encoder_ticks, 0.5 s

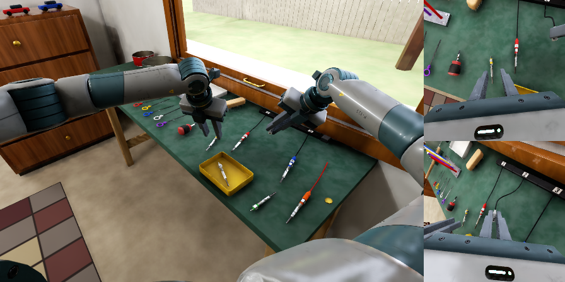R joints 61 57 -58 80 -88 60 -151, 756 -401 66, 42 45 -79, -14 -83 -54, 11. L joints 78 -8 -83 64 -123 78 54, 731 -203 59, 36 -11 -93, -33 -95 -1, 36. Torso joints 642. Camera 110 -277 516, 78 10 -62, 9 -99 -5
2739,2693,1385,2962,1051,2735,331,11,2938,1959,1103,2779,649,2940,2657,36,642

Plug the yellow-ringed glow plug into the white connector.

2739,2694,1385,2962,1051,2735,331,0,2937,1966,1110,2736,676,2904,2559,36,642
